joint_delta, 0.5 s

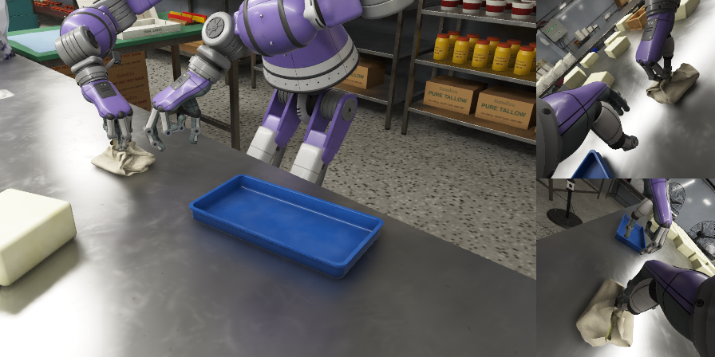R joints 82 26 -72 82 88 -60 -45, 495 13 48, -1 1 -100, 0 100 1, 0, tips 17 40 125, 23 48 125, 8 49 126, -10 43 55. L joints 111 61 -112 126 36 -50 68, 456 165 92, 1 0 -100, -95 32 -1, 50, tips 15 -14 124, 24 -79 125, 6 -79 125, -10 -40 66. Torso joints 447. Base. Camera 944 931 466, -62 -64 -46, -72 69 0

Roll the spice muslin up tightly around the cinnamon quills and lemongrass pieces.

R503504503512496496510500t501521492i498492497m497490495r500499500 L500500500500500500500496t500498500i501501500m500501501r500499500
